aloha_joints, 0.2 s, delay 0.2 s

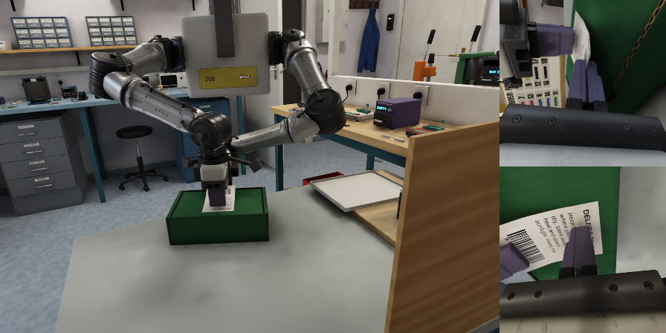R joints 84 12 -110 76 89 -69 -23, 562 -19 94, 0 -1 -100, 100 -2 0, 0. L joints 64 12 -113 107 -13 -98 21, 475 -19 92, 95 -2 -31, -31 1 -95, 0. Torso joints 338. Camera 1248 67 429, -94 -1 -34, 1 100 -5
[1.109, 0.211, -1.978, 1.864, -0.230, -1.710, 0.367, 0.00, 1.472, 0.204, -1.919, 1.334, 1.559, -1.196, -0.402, 0.00, 0.338]

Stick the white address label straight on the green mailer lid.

[1.108, 0.213, -1.979, 1.868, -0.231, -1.712, 0.367, 0.04, 1.445, 0.196, -1.924, 1.314, 1.541, -1.179, -0.406, 0.00, 0.337]
